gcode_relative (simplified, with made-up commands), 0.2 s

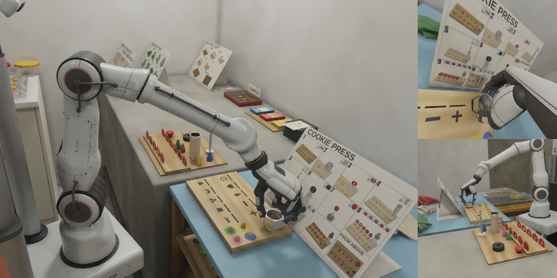R 506 -330 890, 0 1 -100, 69 -72 -1, 48, tips 23 32 176, 34 101 178, 9 101 177, -15 60 79, -31 59 72. Base. Camera -196 -792 1520, 60 67 -44, 76 -65 6

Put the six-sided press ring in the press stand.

G91 G1 X1.8 Y0.7 Z-2.5 A1.8 B2.3 C0.5 S33.3
